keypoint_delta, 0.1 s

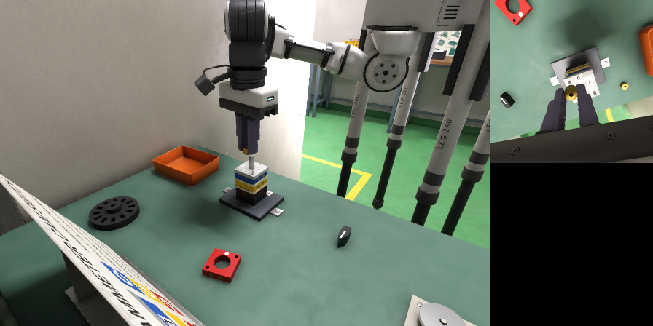R 3 231 505, 0 100 1, -69 0 72, 17. Base. Camera 390, -1 47 88, 100 1 0

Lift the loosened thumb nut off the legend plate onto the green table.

R477501494482500507522500493 B500500500
